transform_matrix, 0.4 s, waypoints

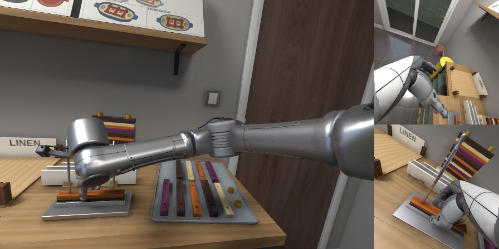R 718 -63 53, 7 11 -99, 84 -55 0, 29, tips 15 27 134, 25 72 135, 7 72 134, -11 71 131. L 575 230 370, 64 -49 -59, -36 -87 33, 104, tips 9 10 133, 25 -112 135, 7 -113 135, -11 -113 131. Base. Camera 195 89 386, 66 -72 -21, -72 -69 9
right matrix: 0.543 0.837 0.071 0.718 0.830 -0.547 0.106 -0.063 0.127 0.001 -0.992 0.053; gripper: 0.029; thumb: 0.015 0.027 0.134; index: 0.025 0.072 0.135; middle: 0.007 0.072 0.134; ring: -0.011 0.071 0.131
left matrix: 0.676 -0.359 0.644 0.575 0.004 -0.871 -0.491 0.230 0.737 0.334 -0.587 0.370; gripper: 0.104; thumb: 0.009 0.010 0.133; index: 0.025 -0.112 0.135; middle: 0.007 -0.113 0.135; ring: -0.011 -0.113 0.131
base: 0.000 0.000 0.000

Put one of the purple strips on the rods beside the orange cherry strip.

right matrix: 0.539 0.839 0.072 0.718 0.833 -0.544 0.103 -0.063 0.125 0.004 -0.992 0.213; gripper: 0.031; index: 0.025 0.074 0.135; middle: 0.007 0.074 0.135; ring: -0.011 0.075 0.131
left matrix: 0.675 -0.360 0.644 0.575 0.004 -0.872 -0.490 0.230 0.738 0.333 -0.587 0.370
